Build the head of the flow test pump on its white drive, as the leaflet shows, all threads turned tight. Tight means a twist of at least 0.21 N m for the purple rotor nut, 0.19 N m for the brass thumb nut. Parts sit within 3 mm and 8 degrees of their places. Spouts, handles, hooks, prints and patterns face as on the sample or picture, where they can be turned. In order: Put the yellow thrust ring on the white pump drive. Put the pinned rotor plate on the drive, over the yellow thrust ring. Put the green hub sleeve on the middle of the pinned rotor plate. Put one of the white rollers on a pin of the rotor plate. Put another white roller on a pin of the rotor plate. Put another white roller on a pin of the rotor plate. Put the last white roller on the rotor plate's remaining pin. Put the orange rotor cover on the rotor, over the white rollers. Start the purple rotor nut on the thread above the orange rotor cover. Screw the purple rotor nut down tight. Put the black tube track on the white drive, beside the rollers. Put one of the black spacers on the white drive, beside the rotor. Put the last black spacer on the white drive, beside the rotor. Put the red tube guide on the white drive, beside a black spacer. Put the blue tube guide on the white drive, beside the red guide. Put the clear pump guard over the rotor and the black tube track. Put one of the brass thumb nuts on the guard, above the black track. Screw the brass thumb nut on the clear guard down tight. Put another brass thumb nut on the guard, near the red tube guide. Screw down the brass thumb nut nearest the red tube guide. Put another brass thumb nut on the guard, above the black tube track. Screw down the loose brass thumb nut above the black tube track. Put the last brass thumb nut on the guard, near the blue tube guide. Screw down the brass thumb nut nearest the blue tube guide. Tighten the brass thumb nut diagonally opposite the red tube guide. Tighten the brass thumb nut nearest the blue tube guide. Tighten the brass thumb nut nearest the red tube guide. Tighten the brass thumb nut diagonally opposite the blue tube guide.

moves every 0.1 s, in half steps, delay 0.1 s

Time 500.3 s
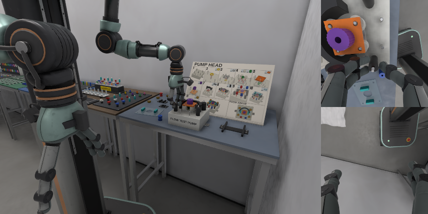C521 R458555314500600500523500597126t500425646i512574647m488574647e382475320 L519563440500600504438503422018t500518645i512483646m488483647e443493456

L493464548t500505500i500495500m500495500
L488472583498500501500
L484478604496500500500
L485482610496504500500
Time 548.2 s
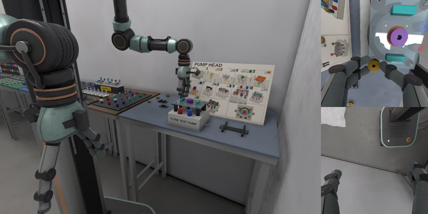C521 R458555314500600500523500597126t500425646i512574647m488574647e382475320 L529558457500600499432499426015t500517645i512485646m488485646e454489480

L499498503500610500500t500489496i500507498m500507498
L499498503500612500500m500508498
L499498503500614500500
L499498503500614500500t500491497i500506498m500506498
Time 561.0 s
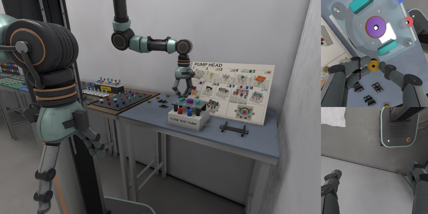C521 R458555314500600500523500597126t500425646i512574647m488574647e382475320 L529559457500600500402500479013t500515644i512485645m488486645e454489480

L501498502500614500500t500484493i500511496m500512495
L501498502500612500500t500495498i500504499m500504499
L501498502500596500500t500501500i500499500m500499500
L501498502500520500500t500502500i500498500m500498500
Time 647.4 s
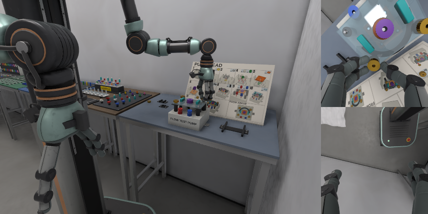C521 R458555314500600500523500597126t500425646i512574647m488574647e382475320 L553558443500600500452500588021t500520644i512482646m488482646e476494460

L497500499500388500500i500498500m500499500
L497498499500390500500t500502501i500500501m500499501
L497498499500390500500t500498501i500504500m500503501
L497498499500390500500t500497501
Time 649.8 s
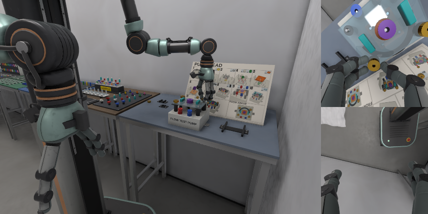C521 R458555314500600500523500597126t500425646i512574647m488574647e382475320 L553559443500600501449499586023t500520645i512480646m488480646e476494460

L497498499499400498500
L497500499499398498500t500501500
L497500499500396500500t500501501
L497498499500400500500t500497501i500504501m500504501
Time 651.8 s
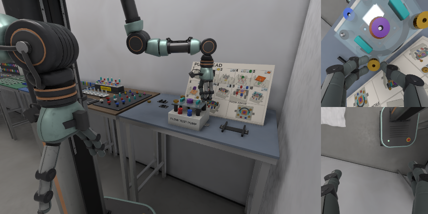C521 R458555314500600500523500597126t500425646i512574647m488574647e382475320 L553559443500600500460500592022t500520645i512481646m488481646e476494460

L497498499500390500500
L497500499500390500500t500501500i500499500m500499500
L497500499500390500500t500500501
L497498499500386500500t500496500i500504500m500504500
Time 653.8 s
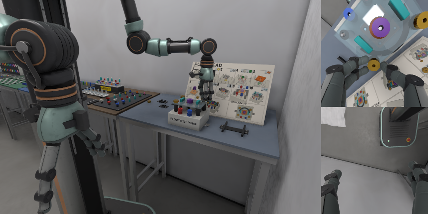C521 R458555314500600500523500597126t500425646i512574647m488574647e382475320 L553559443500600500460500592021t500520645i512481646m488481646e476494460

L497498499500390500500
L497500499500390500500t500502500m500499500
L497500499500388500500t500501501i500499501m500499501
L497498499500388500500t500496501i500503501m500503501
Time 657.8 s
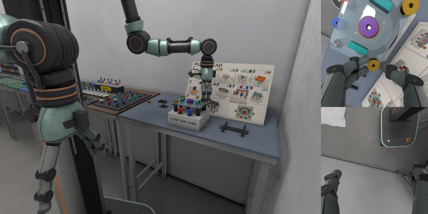C521 R458555314500600500523500597126t500425646i512574647m488574647e382475320 L554559443500600501508499600021t500519645i512482646m488481645e476494460

L496498500500472500500m500501500
L496498500500432500500
L496500500500408500500t500501501i500499500m500499501
L497500499499400498500t500502501i500498500m500498501
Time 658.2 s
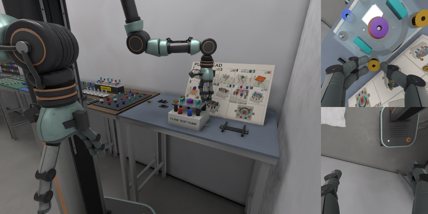C521 R458555314500600500523500597126t500425646i512574647m488574647e382475320 L553559443500600500467499594022t500520644i512481646m488481646e476494460

L497498499499398498500t500502501m500498501
L497498499500398500500
L498498501500398500500m500499500
L497498499500400500500m500501500
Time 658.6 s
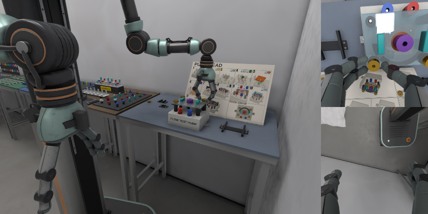C521 R458555314500600500523500597126t500425646i512574647m488574647e382475320 L553559443500600500411500546025t500522645i512479646m488479646e476494460

L497498499500398500500t500496500i500504500m500504500
L499500498500398500500
L500498500500454500500t500495500m500504500
L498498501500540500500i500504500m500503500
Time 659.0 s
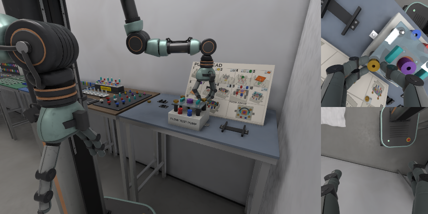C521 R458555314500600500523500597126t500425646i512574647m488574647e382475320 L553559443500600500401500487018t500518645i512482646m488483646e476494459

L498498501500594500500t500491496i500506498m500507497
L499498503500612500500t500485494i500510497m500511496
L499498503500610500500t500485493i500509496
L500498500500610500500t500485494i500511496m500512496
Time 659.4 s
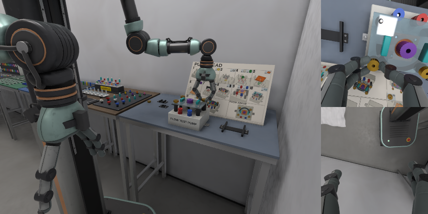C521 R458555314500600500523500597126t500425646i512574647m488574647e382475320 L553559443500600500419499559014t500516645i512485646m488485646e476494460

L500498500500610500500t500486494i500510496m500511496
L500498500498612501500t500487495i500509497m500510497
L500498500498612501500t500494498i500504499m500505499
L500498500500612500500t500500499i500499500m500499500
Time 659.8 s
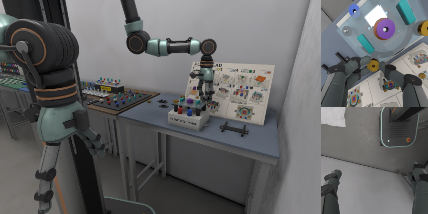C521 R459555314500600500523500597126t500425646i512574647m488574647e382475320 L553559443500600500488500599014t500516645i512485646m488485646e476494460

L500498500500554500500t500501500i500498500m500498500
L497498499500466500500t500502500i500497500m500497500
L496498500500408500500t500502500i500497500m500497500
L496498500500392500500
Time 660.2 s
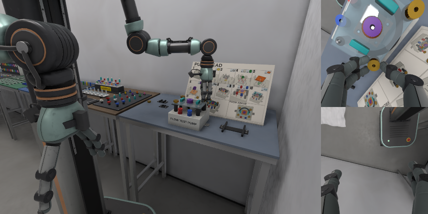C521 R458555314500600500523500597126t500425646i512574647m488574647e382475320 L553559443500600500481500598020t500519645i512482646m488482646e476494460

L497498499500386500500t500501500i500499500
L497498499500386500500
L497500499500388500500t500501500i500499500m500498500
L497500499500388500500t500500501m500500501
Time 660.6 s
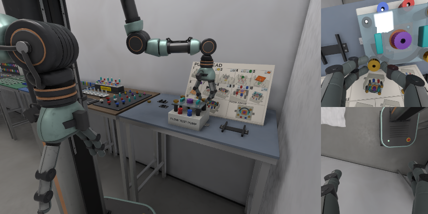C521 R458555314500600500523500597126t500425646i512574647m488574647e382475320 L553559443500600500414500551022t500520645i512481646m488481646e476494460

L497498499500390500500t500496500i500503500m500504500
L497498499500388500500i500504501
L498498501500446500500t500496500m500504500
L498498501500538500500t500499500i500499500m500501500
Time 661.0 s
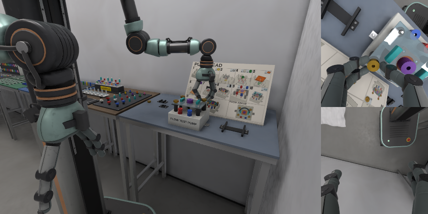C521 R458555314500600500523500597126t500425646i512574647m488574647e382475320 L553559443500600500401500487018t500517646i512483647m488483647e476494460

L499498503500592500500t500490496i500507497m500508497
L501500502500610500500t500484493i500511495m500512495
L501498502500612500500t500489496i500507498m500508497
L500498500499610498500t500489495i500507498m500508497
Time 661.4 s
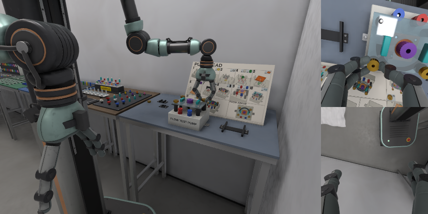C521 R458555314500600500523500597126t500425646i512574647m488574647e382475320 L553559443499600500419500558014t500516645i512484646m488485646e476494460

L500498500499612498500i500506498
L500498500500612500500
L502498499500612500500t500495498i500503499m500504499
L502498499500610500500t500501500i500499500m500499500
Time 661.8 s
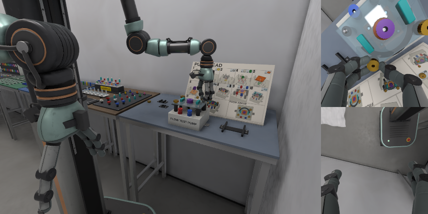C521 R458555314500600500523500597126t500425646i512574647m488574647e382475320 L553559443500600500490500599014t500516645i512484646m488485646e476494460

L499498498500552500500t500502500i500498500m500498500
L497498499500464500500t500502500i500497500m500497500
L496498500500406500500t500503500i500497500m500496500
L496498500502390499500i500497500
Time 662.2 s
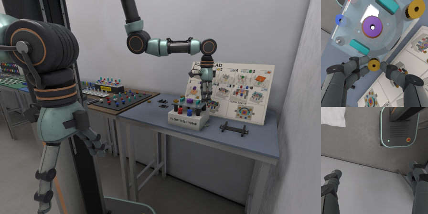C521 R458555314500600500523500597126t500425646i512574647m488574647e382475320 L553559443500600500481500598021t500520645i512481646m488482646e476494460

L496498500500388500500i500499500
L497498499500388500500t500501500
L498498501500390500500t500501500i500499500m500499500
L497500499500388500500
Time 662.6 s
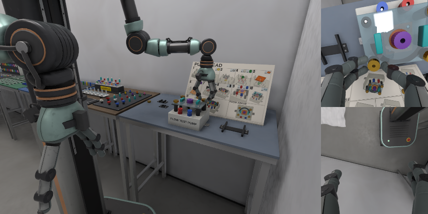C521 R458555314500600500523500597126t500425646i512574647m488574647e382475320 L553559443500600500415500552024t500521645i512480646m488480646e476494460

L497500499500388500500t500496500i500503500m500504500
L497498499500388500500
L498498501500444500500t500496500
L498498501500536500500t500497500i500504500m500503500
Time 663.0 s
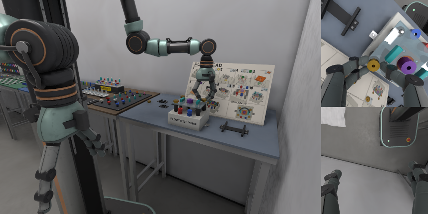C521 R458555314500600500523500597126t500425646i512574647m488574647e382475320 L553559443500600500401500487019t500518645i512482646m488483646e476494460

L498498501500592500500t500495498i500503499m500504499
L501498502500608500500t500487494i500509496m500510496
L501500502500612500500t500481491i500513495m500514494
L500498500499612498500t500483493i500511496m500513495
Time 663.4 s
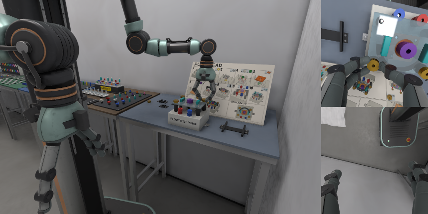C521 R458555314500600500523500597126t500425646i512574647m488574647e382475320 L553559443500600500419499558014t500516644i512485645m488485645e476494460

L500496500499612498500t500483493
L500498500500612500500t500482492i500512496m500514495
L502498499500610500500t500491497i500506498m500507498
L502498499500612500500t500501500i500501500m500500499
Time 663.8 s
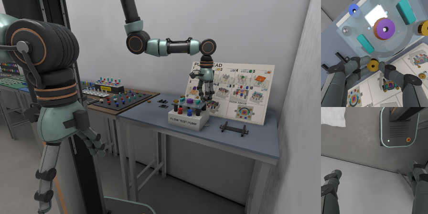C521 R459555314500600500523500597126t500425646i512574647m488574647e382475320 L553559443500600500488500599014t500515645i512485645m488485646e476494460

L499498498500556500500t500502500i500498500m500498500
L497498499500466500500t500503500i500497500m500497500
L496498500500406500500
L497498502500388500500t500501499
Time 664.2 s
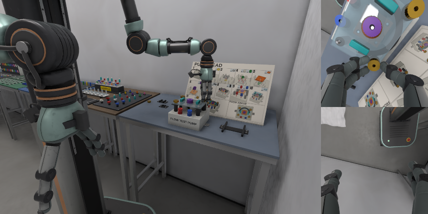C521 R458555314500600500523500597126t500425646i512574647m488574647e382475320 L553559443500600500480500598020t500519645i512482646m488482646e476494460

L496498500500390500500t500500499
L497498499500388500500
L497500499500390500500t500501500i500499500m500499500
L497500499500390500500t500502501i500499501m500499501
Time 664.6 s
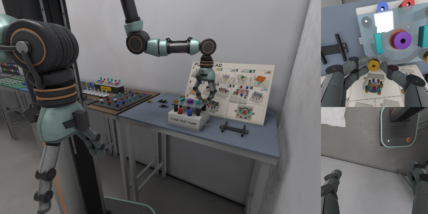C521 R458555314500600500523500597126t500425646i512574647m488574647e382475320 L553559443500600500414500552021t500520644i512481646m488481646e476494460

L497498499500388500500t500498501i500503501m500503501
L499498498500388500500
L499498498500448500500t500496500i500504500m500504500
L498498501500534500500t500498499i500502499m500503499
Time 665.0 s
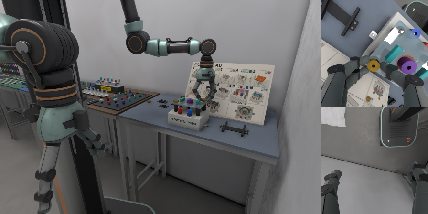C521 R458555314500600500523500597126t500425646i512574647m488574647e382475320 L553559443500600500401500487018t500518645i512483647m488483647e476494460

L498498501500592500500t500489495i500509496m500509496
L499500503500608500500t500485493i500511495m500512495
L499498503500610500500t500487495
L499496503500612500500t500486495i500510497m500511496
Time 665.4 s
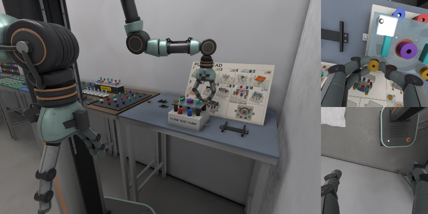C521 R459555314500600500523500597126t500425646i512574647m488574647e382475320 L553559443500600500419500558014t500516644i512485645m488485646e476494460

L500498500500612500500t500485494i500511496m500512495
L500498500500610500500t500486494m500511496
L500498500500600500500t500493497i500505498m500505498
L500498500500580500500t500501500i500499500m500499500
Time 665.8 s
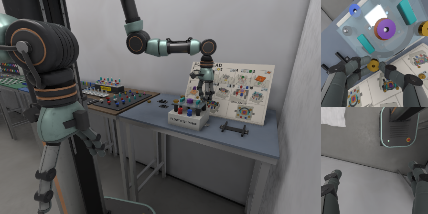C521 R458555314500600500523500597126t500425646i512574647m488574647e382475320 L553559443500600500485500599014t500516644i512485645m488485646e476494460

L500498500500550500500t500502500i500498500m500498500
L500498500500520500500t500503500i500497500m500497500
L498498501
hold
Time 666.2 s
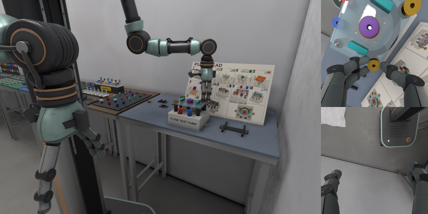C521 R458555314500600500523500597126t500425646i512574647m488574647e382475320 L554559443500600500507500600020t500520644i512482646m488482646e476494460

hold
L498498501500474500500i500499500
L497498499500436500500
L497498499500410500500i500499500m500498500
L496498500500402500500t500502501i500498501
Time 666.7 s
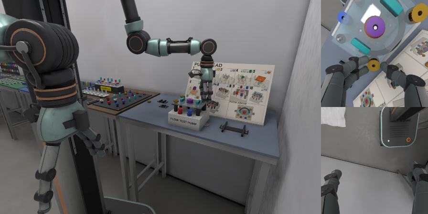C521 R458555314500600500523500597126t500425646i512574647m488574647e382475320 L553559443500600500477500597021t500520644i512481646m488482646e476494460

L496498500500400500500
L497500499500400500500i500499501m500499501
L497500499500402500500t500496500i500504500m500503500
L497498499500400500500i500505500m500504500
